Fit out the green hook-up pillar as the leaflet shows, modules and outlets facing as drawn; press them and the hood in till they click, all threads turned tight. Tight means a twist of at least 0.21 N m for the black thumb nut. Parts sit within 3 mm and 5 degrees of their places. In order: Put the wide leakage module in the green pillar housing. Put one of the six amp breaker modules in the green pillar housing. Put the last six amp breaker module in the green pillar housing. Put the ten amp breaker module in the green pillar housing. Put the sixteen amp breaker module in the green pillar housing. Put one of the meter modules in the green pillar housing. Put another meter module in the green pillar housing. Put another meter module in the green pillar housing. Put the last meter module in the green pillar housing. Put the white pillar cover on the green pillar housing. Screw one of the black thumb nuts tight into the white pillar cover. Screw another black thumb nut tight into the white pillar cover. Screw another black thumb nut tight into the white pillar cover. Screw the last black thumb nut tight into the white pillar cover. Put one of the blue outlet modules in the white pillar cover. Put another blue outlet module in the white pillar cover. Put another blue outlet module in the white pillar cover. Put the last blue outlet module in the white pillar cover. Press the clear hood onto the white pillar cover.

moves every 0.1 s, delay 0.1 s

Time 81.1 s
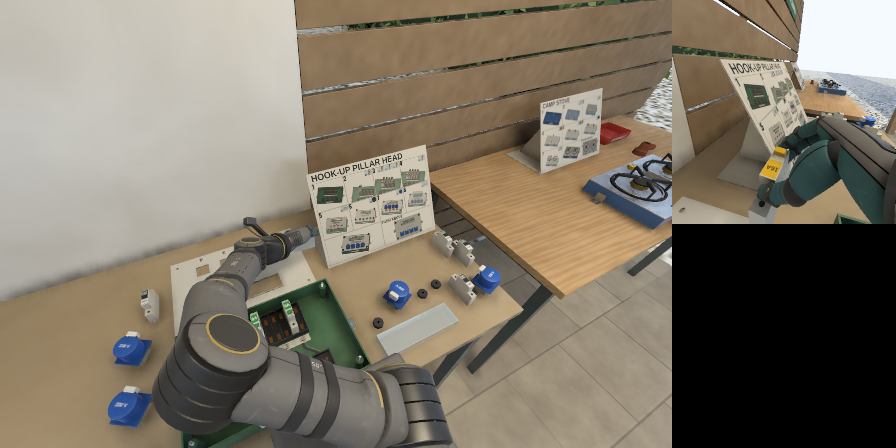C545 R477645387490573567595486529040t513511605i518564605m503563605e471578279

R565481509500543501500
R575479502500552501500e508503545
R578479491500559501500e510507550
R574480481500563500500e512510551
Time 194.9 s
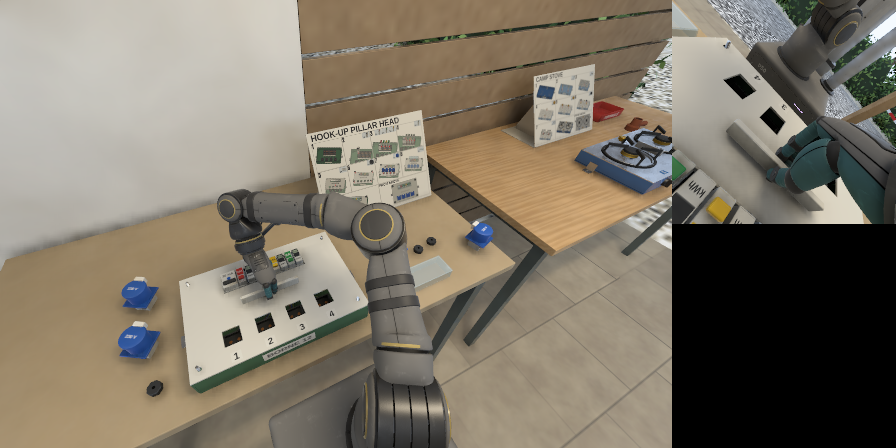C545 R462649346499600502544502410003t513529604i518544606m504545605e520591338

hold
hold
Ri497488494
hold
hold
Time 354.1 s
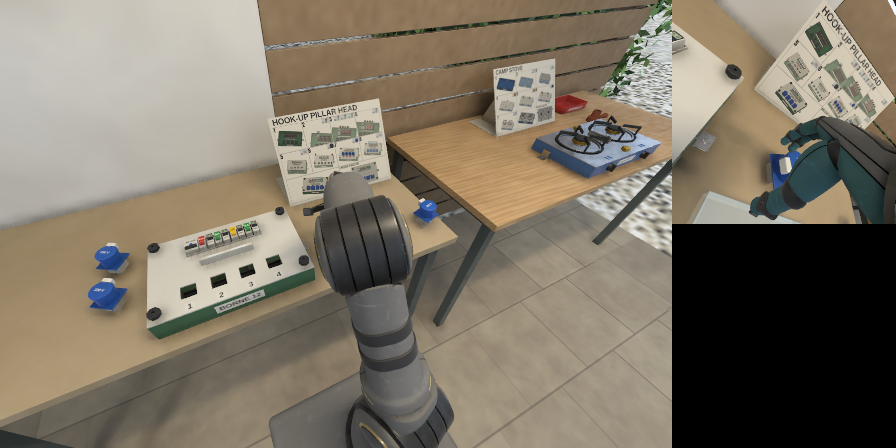C545 R498639397500600499478501598069t512498604i518580605m503580605e511557304

R511499517501466501500
R512499519500462501500
R513499521500459500500e517521536
R514499521501457500500e516527540
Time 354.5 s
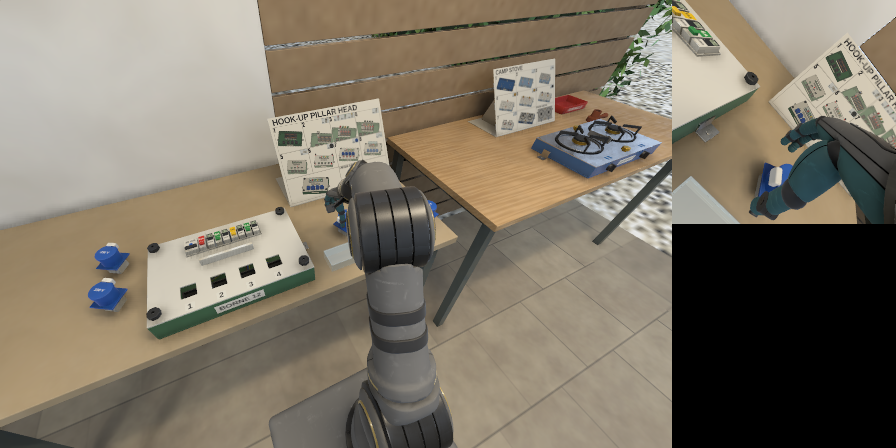C545 R501639403500600499444501583069t512498604i518580605m503580605e518561313

R514500521501457501500
R515501521501457501500
R514502521500458500500
R513505518500463500500
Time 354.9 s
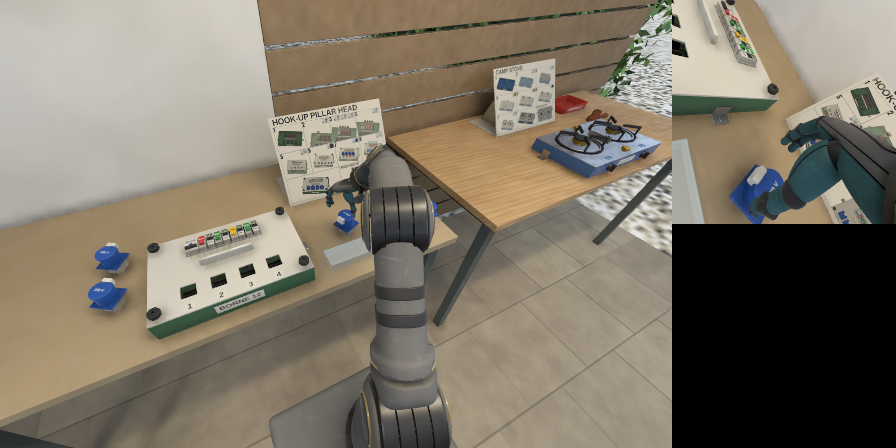C545 R505639409500600500415500553069t512498604i518580605m503580605e522569323

R509509512500474500500
R506510506500484500500
R502508502
R501504501
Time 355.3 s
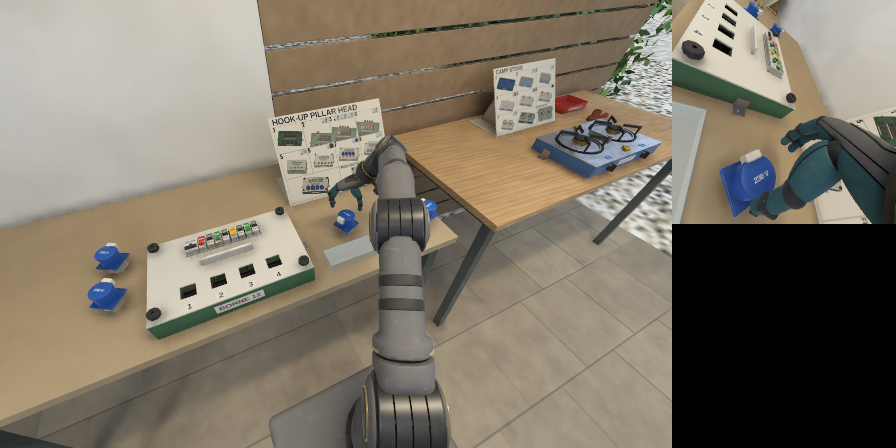C546 R508641413500600500402500522069t512498604i518580605m503580605e526583334

hold
hold
hold
R500504500t500503500i500498500m500497500
R499509500500500501500t500506500i500495500m500495500
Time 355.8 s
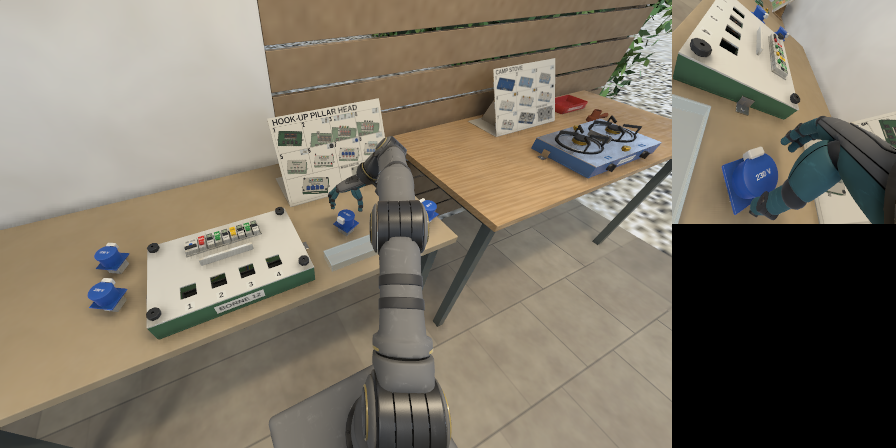C545 R508642414501600500402501519069t512498604i518580605m503580605e527585335

R499519500t500506500m500495500
R500527500t500506500i500495500m500495500
R500528500t500506500i500495500m500495500
R500524500t500506500i500495500m500495500
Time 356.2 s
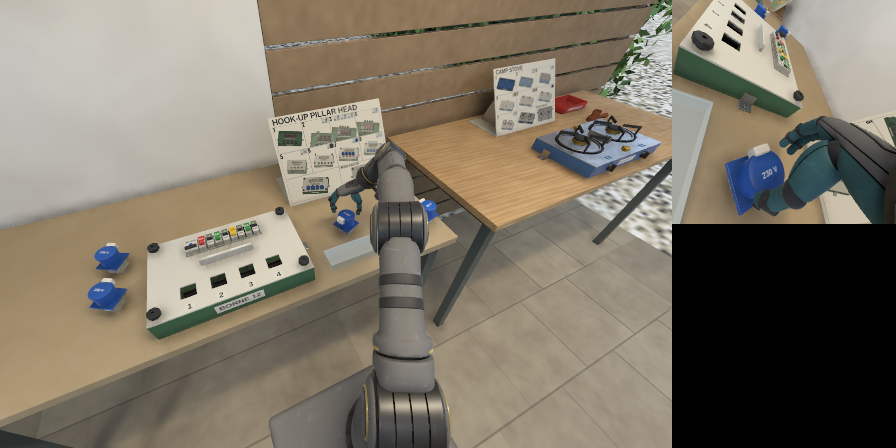C545 R508647414500600500402500519058t513504604i518575605m503575605e527586335

R499515499t500505500i500495500m500495500
Rt500500501i500495500m500495500
Rt500499500i500495500m500495500
R500501500t500501500i499500500m500501500
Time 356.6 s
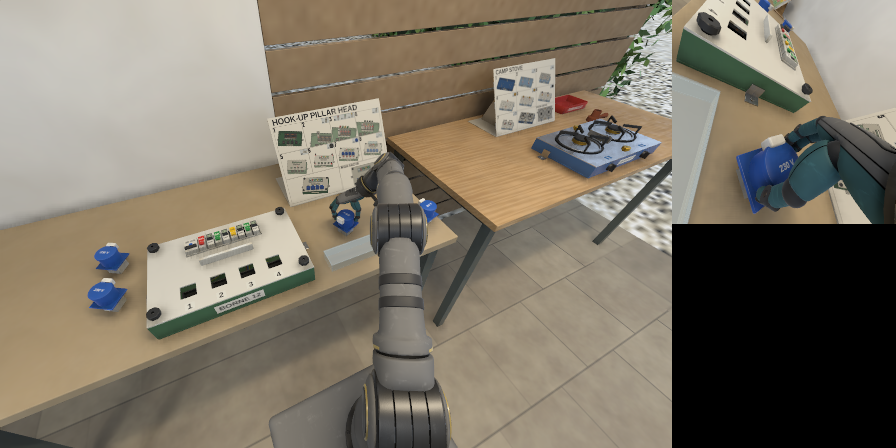C545 R508653413500600500402500519048t513508604i518569605m503569605e527588336

Rt501515499i499494500m500498500
Rt502528495i499486498m500494499
Rt503536491i500478496m500489498
Rt503533491i500478495m500488497
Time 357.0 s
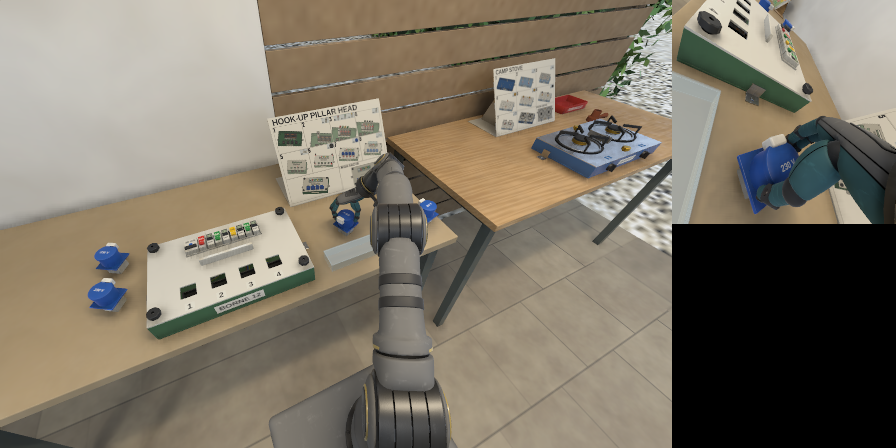C545 R508654413500600500402500519045t513510605i517568606m503568605e527588336

Rt503534490i499475494m501486497
hold
Ri499476494
hold
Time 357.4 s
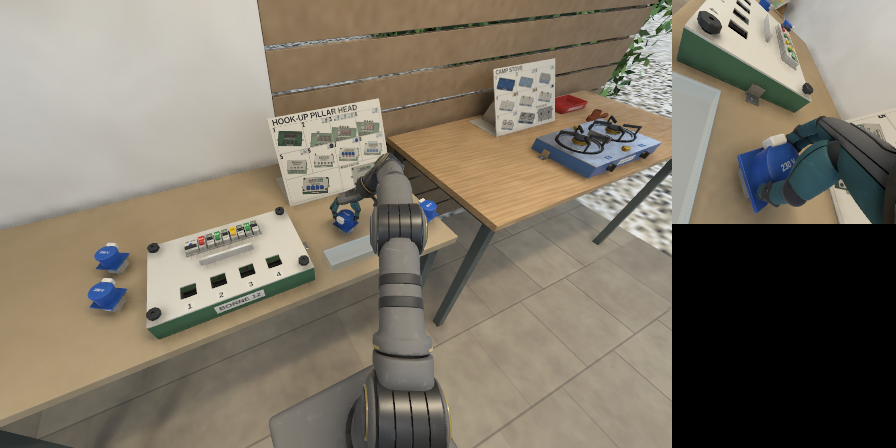C545 R508654413500600500402500519044t513511605i518567605m503567605e527588336

hold
R500488500500502500500
R499475499500505500500
R493457495500516500500
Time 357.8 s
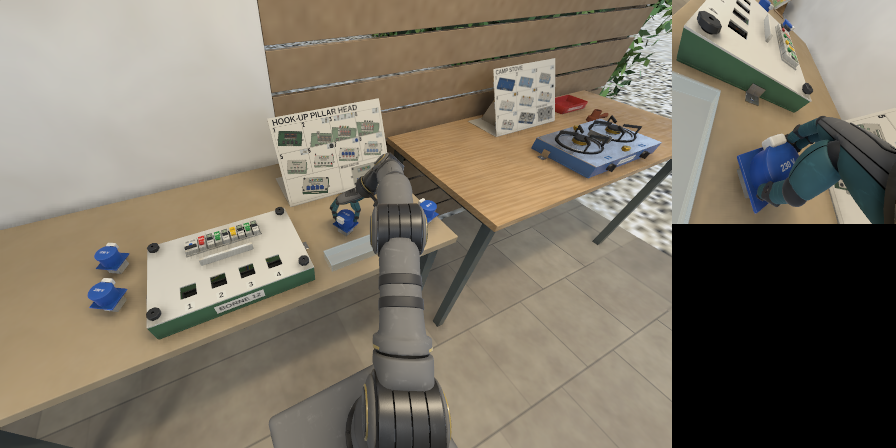C545 R508653413500600500402500520044t513511605i519567605m503567605e527587336

R485447489500527500500
R473446480500536500500
R464452472500540500500
R457463466500541500500
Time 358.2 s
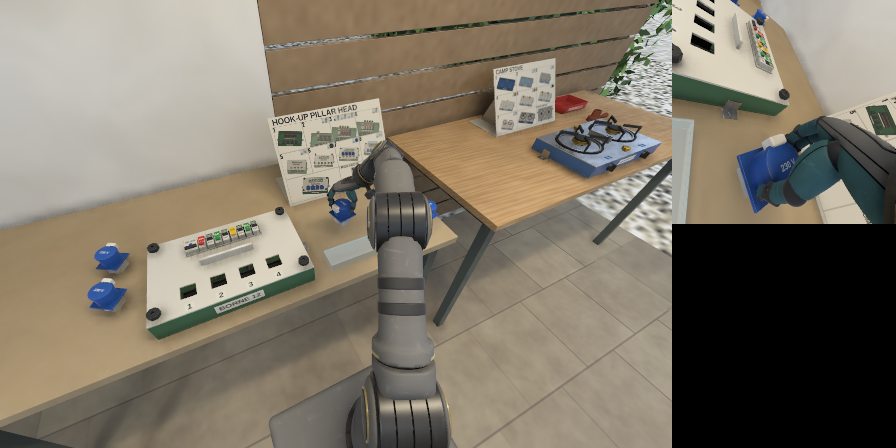C545 R504639411500600500409500542044t513511605i519567605m504567605e523573327

R455473464500539500500
R457482466500535500500
R461489469500531500500
R465493474500527500500
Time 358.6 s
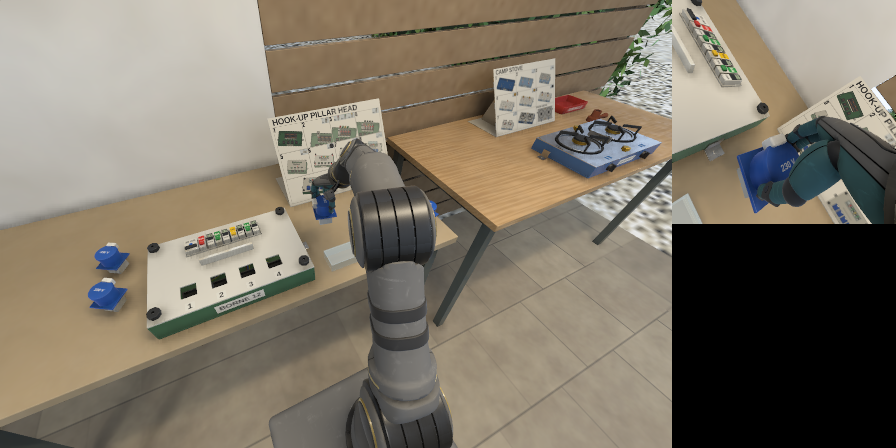C545 R491629400501600500436500576044t513511605i519567605m504567605e516559308

R469495477500524501500
R472496479500521501500
R474497480500520501500
R474498481500519500500
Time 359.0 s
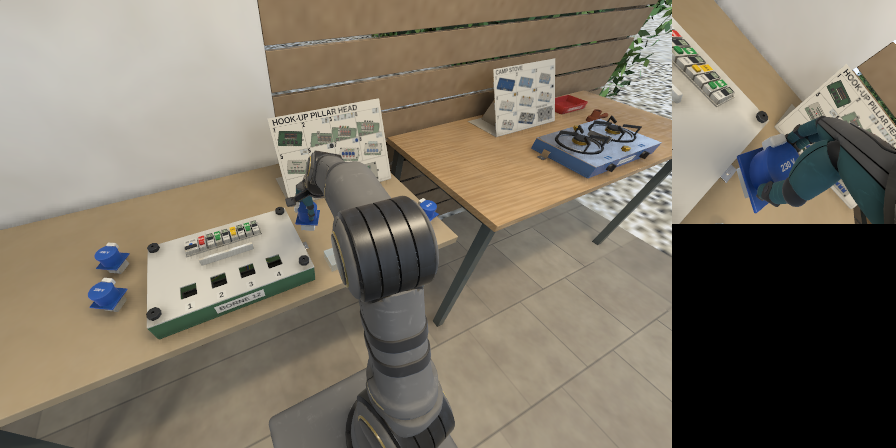C545 R480627392500600500459500591044t513511605i519567605m504567605e512555298

R474499482500519500500
R474499481500520500500e483500484
R473499480500521500500
R469500477500523500500
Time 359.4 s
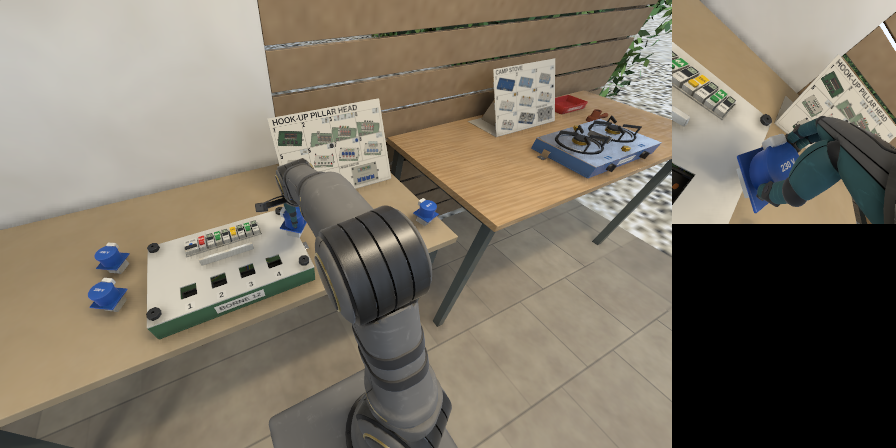C545 R471627385500600500482500598044t513511605i519567605m504567605e507554291

R465499475501526500500
R459499470501531500500
R453500465501536500500
R449503461500540500500
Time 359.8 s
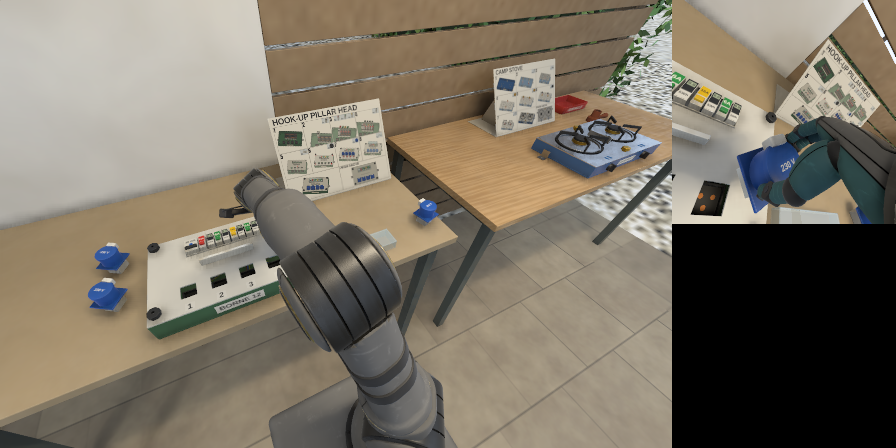C545 R462627378500600500506500600044t513511605i519567605m504567605e501556287

R449506461500540500500
R460510469500533500500
R473513479500524500500
R487511489
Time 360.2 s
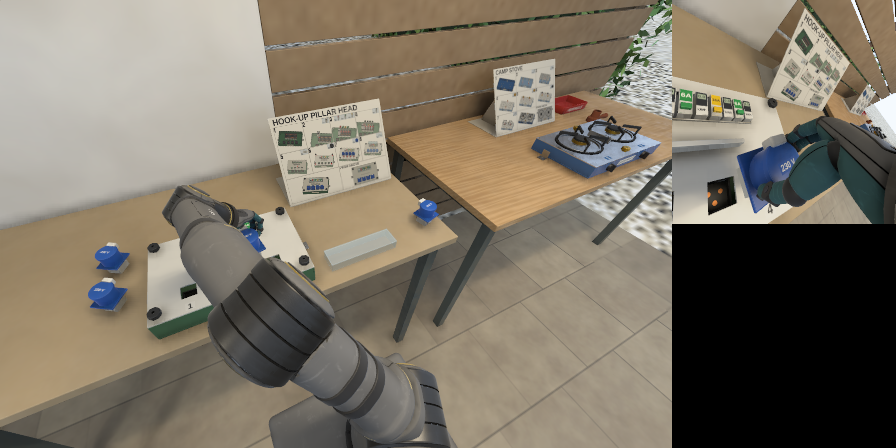C545 R446629366500600500546500589044t513511605i519567605m504567605e486563284

hold
R499502499500502500500
hold
hold
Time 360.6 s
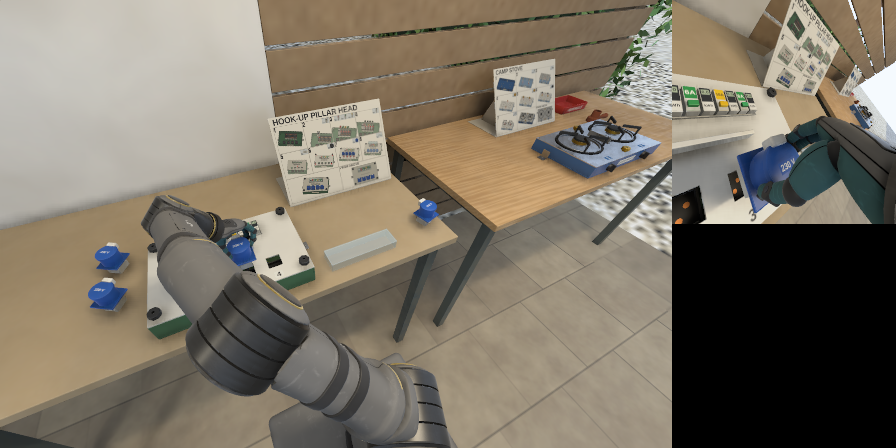C545 R443632363500600500556500583044t513511605i519567605m504567605e482567283

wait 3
R502499501
R502499502
hold
hold
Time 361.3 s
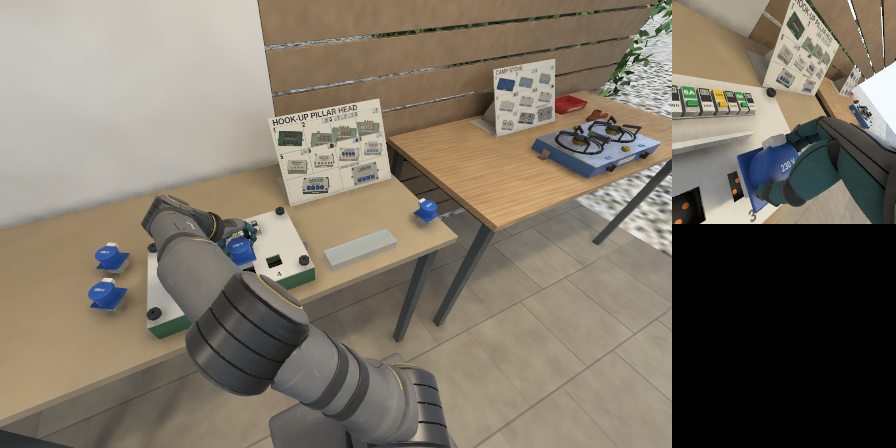C545 R443631363500600500556500583044t513511605i519567605m504567605e482567283

hold
R501506499500501500500
R501513499
R501516499
R501514500499501501500
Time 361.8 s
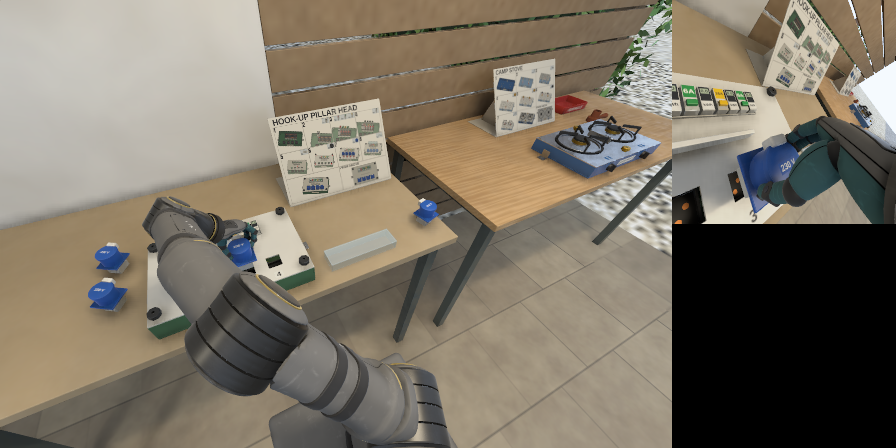C545 R443633363500600500557500582044t513511605i519567605m504567605e481567283

R501509500
hold
R501502500500500500500
hold
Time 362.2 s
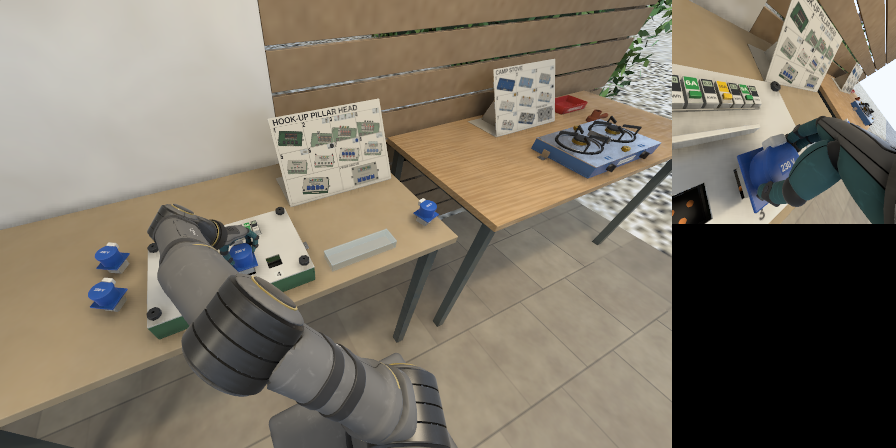C545 R443637363500600499558501582044t513511605i519567605m504567605e480568284

hold
R501499501
hold
R501501501
R501504501
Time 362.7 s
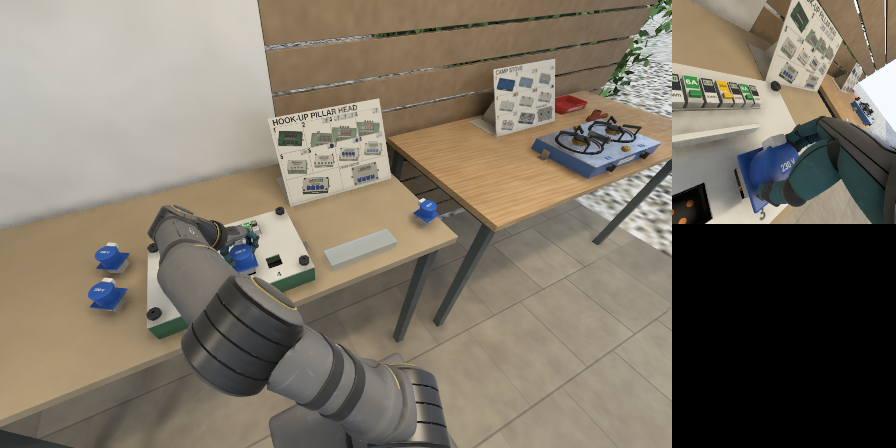C545 R443637363500600500558500582044t513511605i519567605m504567605e480568284

R501506501
R501507501
R501507501
R501507501
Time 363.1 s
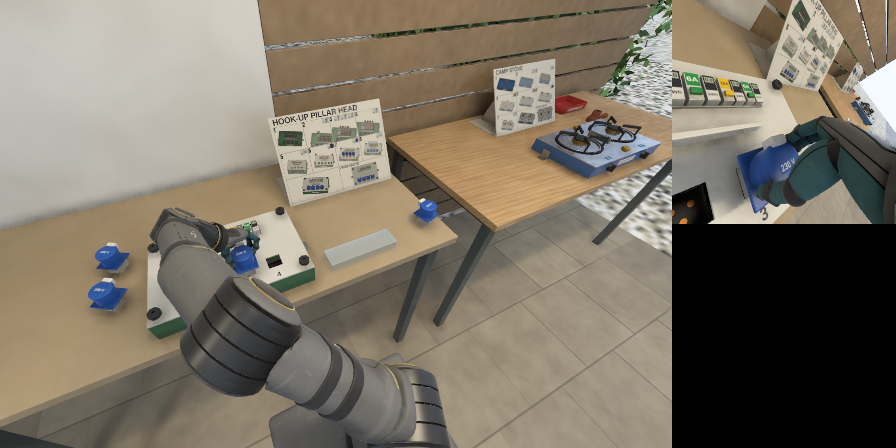C545 R443639363500600500558500582044t513511605i519567605m504567605e480569284

R501507500
R501507500
R500507500
R500507501
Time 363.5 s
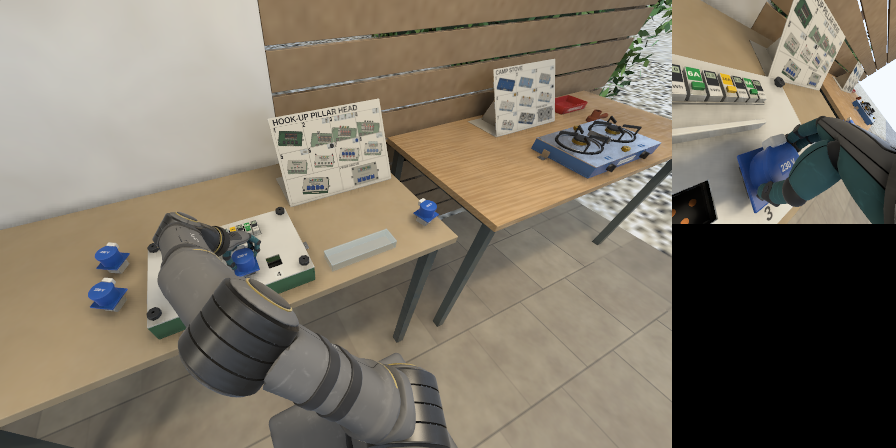C545 R443642363500600500558500582044t513511605i519567605m504567605e479569284

R501507501
R501507501
R501507500
R501506500
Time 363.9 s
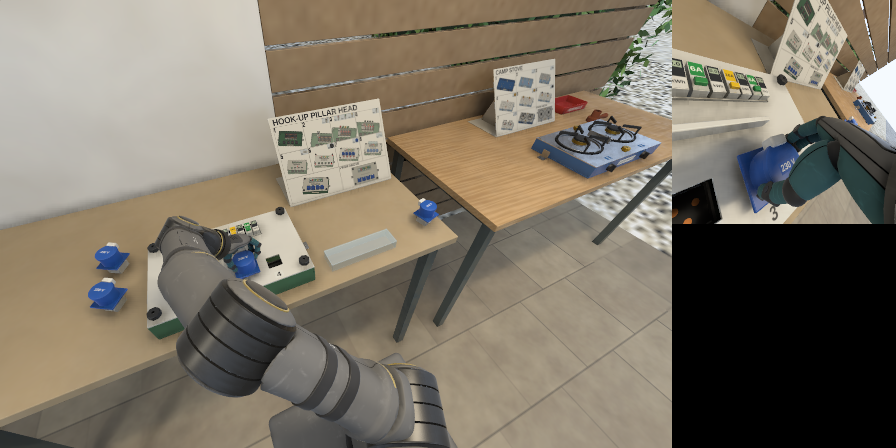C545 R443644363500600500558500582044t513511605i519567605m504567605e478570284

R501504500
R501502501
hold
hold
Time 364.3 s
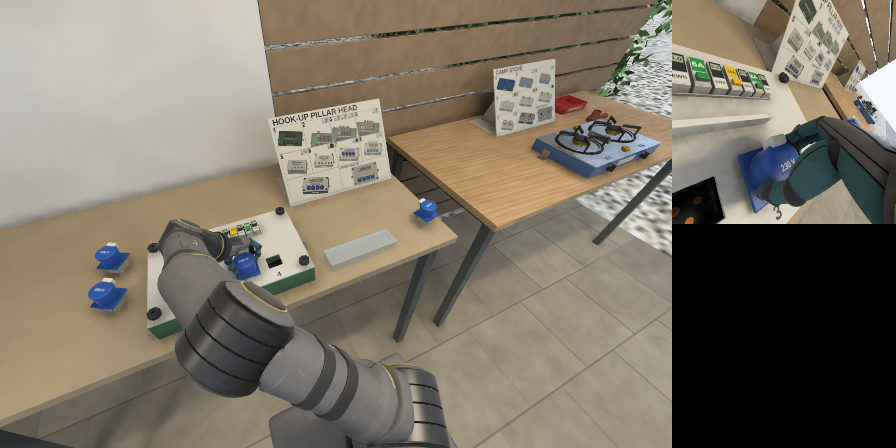C545 R443646363500600500558500582044t513511605i519567605m504567605e478571284

hold
R501502501
R501505501500500499500
R501507500
R501508500
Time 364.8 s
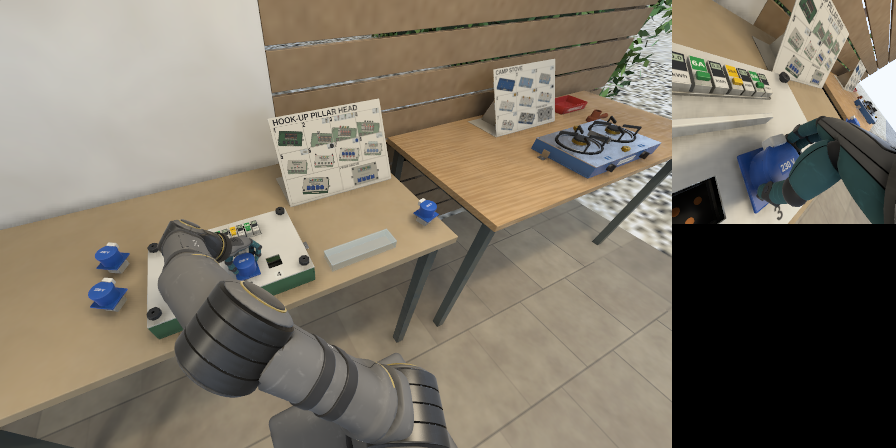C545 R443646363500600500558500582044t513511605i519567605m504567605e477571284

R501510500
R501511501
hold
hold
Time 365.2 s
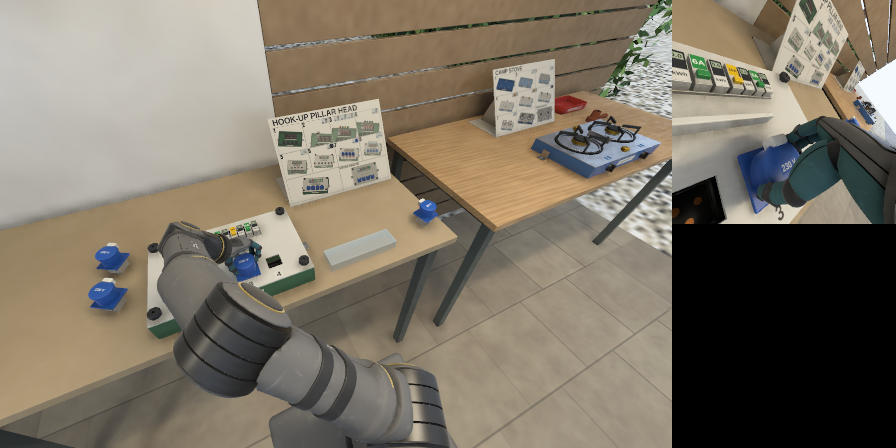C545 R443647363501600500557500582043t513510605i519566605m504567605e477572285

hold
R500506500
R500502500
R500499500
R501497500
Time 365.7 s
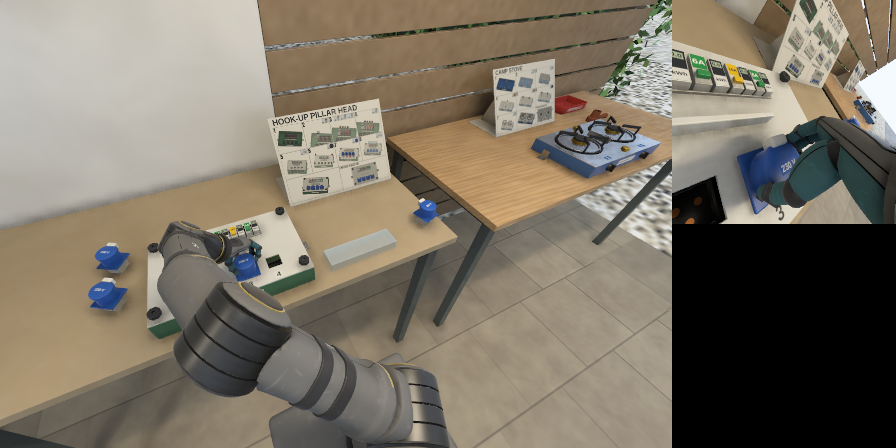C545 R443647363501600500558500582044t513510605i519566605m504566605e477572284

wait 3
R501499501t502527494i499483497m500491498
R501500501t500510499i499494499m500497499
Rt500499500i500501500m500501500
Rt500499500i500501500m500501500
Rt500499500i500502500m500502500
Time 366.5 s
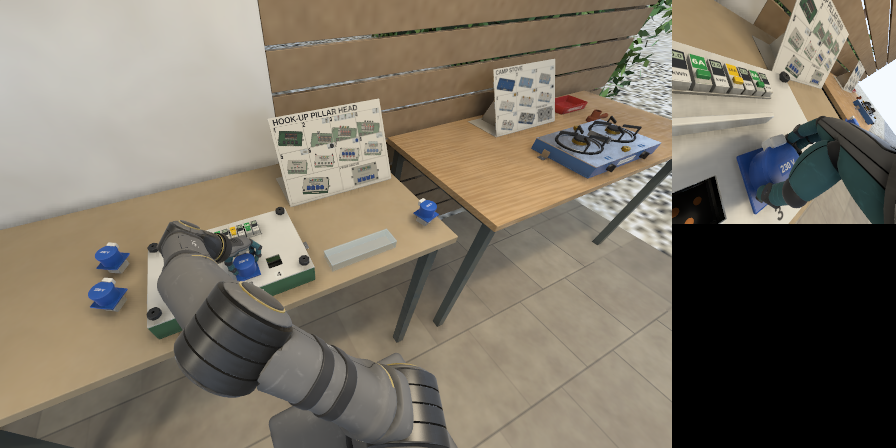C545 R443647363501600500558500582047t513508605i519568605m503568605e477571284

R500499500t500499500i500502500m500502500
R500495500t500494499i500506500m500506500
R501489500t500490499i500509500m500509500
R501479501t500494500i499507500m500507500
R501471501t500498500i499503500
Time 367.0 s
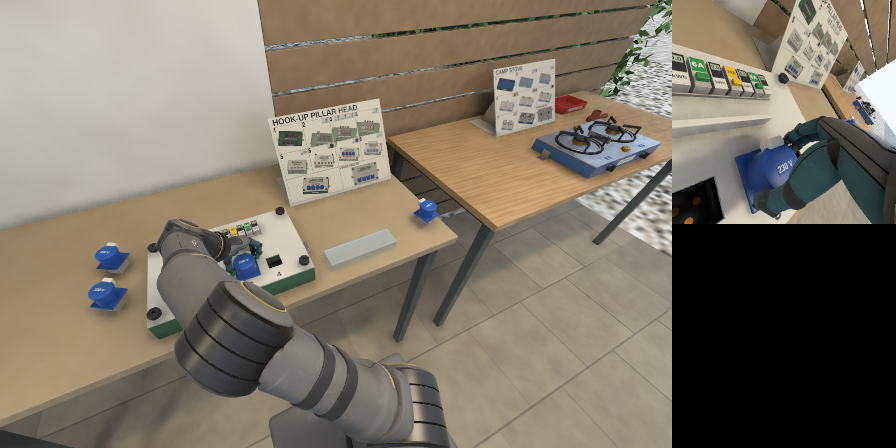C545 R443645363501600500558500582062t513501604i519575605m503575605e478571284

R501475501
Rt500502500
hold
hold
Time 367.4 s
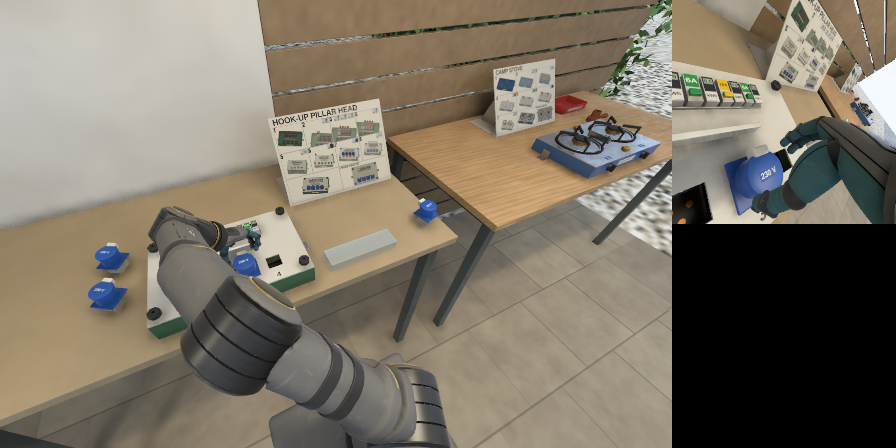C545 R443638363501600500558500582063t513501604i518577605m503577605e480569284

hold
hold
R506492503t500497500i500503500m500503500
R514486507
R532486515500498500500
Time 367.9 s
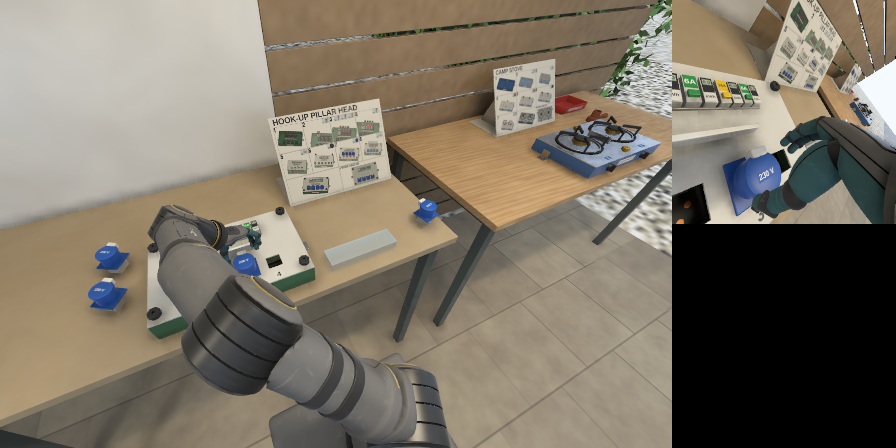C545 R444636364501600500557500582067t512500604i518579605m503579605e481568284

R549491523500497500500
R561496529500496500500
R566499531500496500500
R568500532500496500500
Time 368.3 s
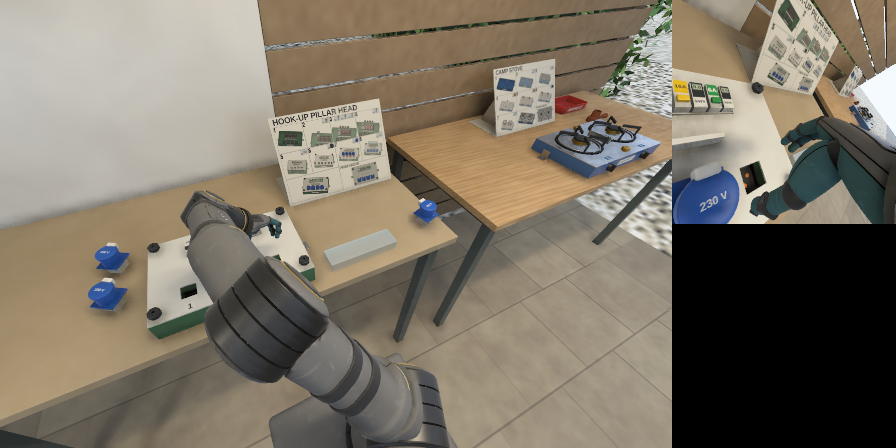C545 R458634370501600500555500584068t512499604i518580605m503580605e486563285

R568500532500497500500
R568500532500496500500
R568500532500496500500
R569500532501496500500
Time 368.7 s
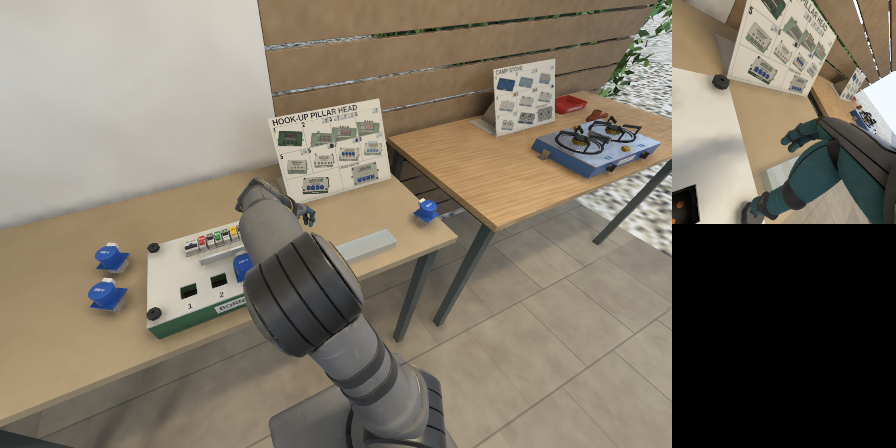C545 R482634382501600499551500586068t512499604i518580605m503580605e496558290

R568499532501496500500
R568499532501496500500
R568499532500496500500
R568500532500496500500
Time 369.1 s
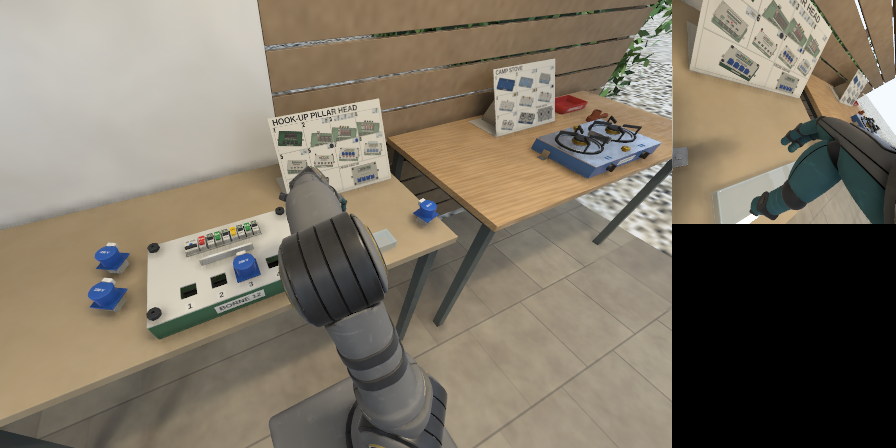C545 R501634391501600500547500588068t512499604i518580605m503580605e501557294

R568500532500496500500
R568500532501496500500
R568499532501496500500
R569499532
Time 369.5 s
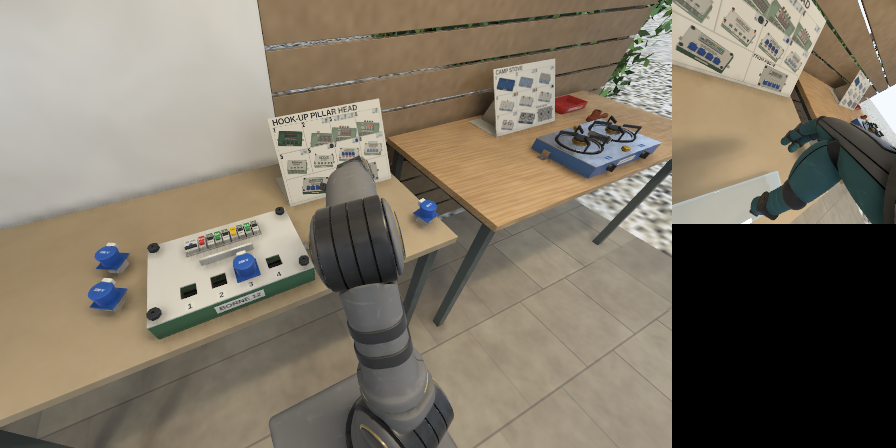C545 R522634401500600499543500590068t512499604i518580605m503580605e507558302

R569499532501496500500
R569500532501496500500
R569500532501496501500
R568500532501496501500
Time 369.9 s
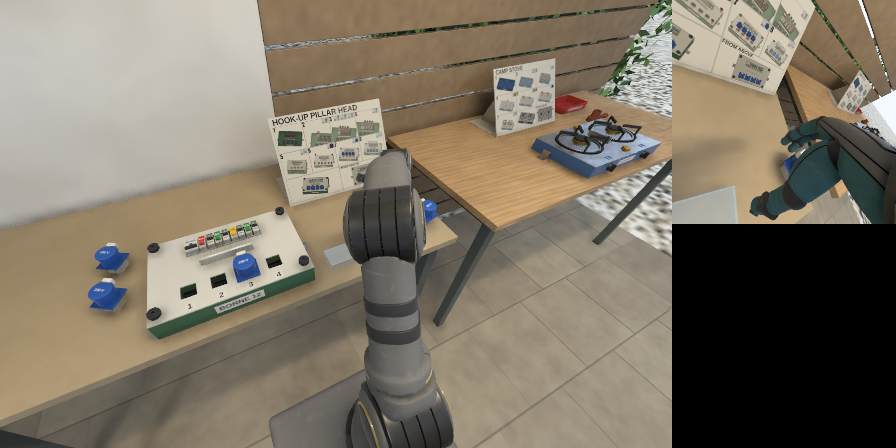C545 R543634412501600500539500592068t512499604i518580605m503580605e516562313

R568502531500496501500
R567506531500496500500
R563513529501496500500
R548521522501497500500
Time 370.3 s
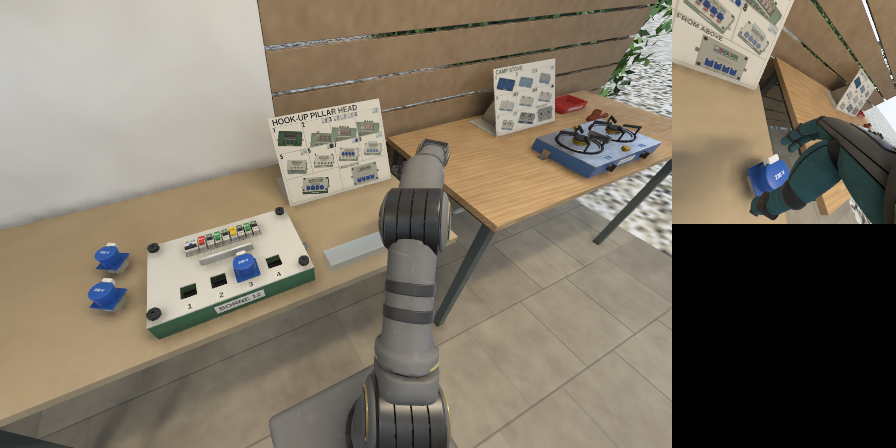C545 R564635422500600499536501593068t512499604i518580605m503580605e528570324

R531526514
R515521506
hold
hold
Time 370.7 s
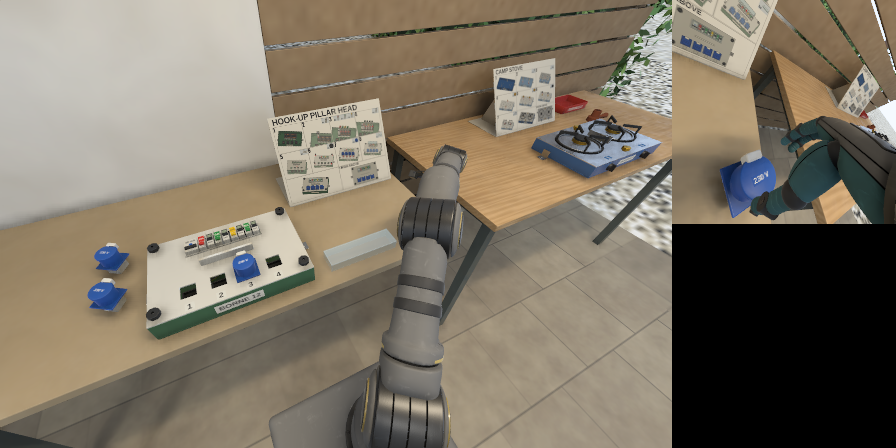C545 R574642426500600500533500594068t512499604i518580605m503580605e537580330

hold
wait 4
R499500500
R498500500
hold
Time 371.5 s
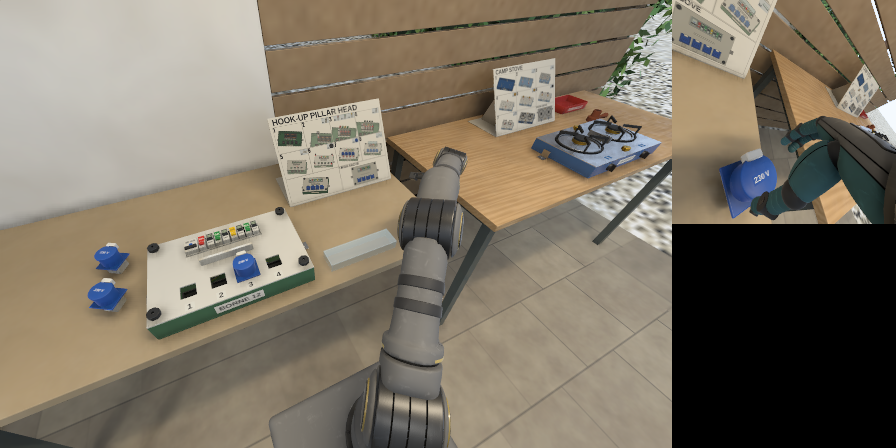C545 R575642426500600500534500594068t512499604i518580605m503580605e537580330

hold
hold
R500505499500499500500t500505500i500497500m500497500
R500510498500498500500t500507500i500495500m500495500
R500520498i500495500m500495500
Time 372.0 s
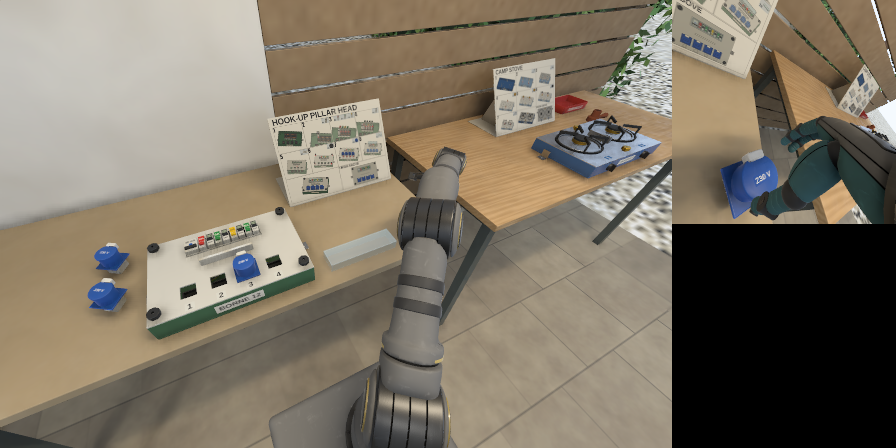C545 R574643426500600500533500594067t512499604i518579605m503579605e537580330

R500527499t500506500i500495500m500495500
R500528500t500506500i500495500m500495500
R500524500t500506500i500495500m500495500
R499515500t500501500i500495500m500495500
